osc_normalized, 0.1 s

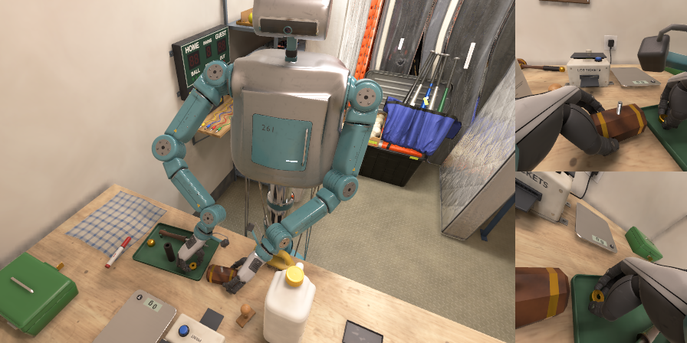R 428 -228 918, 0 1 -100, 71 -71 0, 20, tips 15 29 124, 21 64 125, 4 64 125. L 441 -82 933, 2 -67 -74, -100 -3 0, 51, tips 15 -13 124, 21 -79 125, 4 -79 125. Base. Camera 910 142 1829, -74 -20 -64, -27 96 1

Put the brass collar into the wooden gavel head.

[0.001, 0.002, 0.019, 0.000, 0.000, 0.000, 0.89, 0.000, 0.000, 0.000, 0.000, 0.000, 0.000, 0.000, 0.000, 0.000, 0.000, 0.000, 0.000, 0.000, 0.000, 0.000, 0.25, 0.000, 0.000, 0.000, 0.000, 0.009, -0.001, 0.000, 0.008, -0.001, 0.000, 0.000, 0.000]
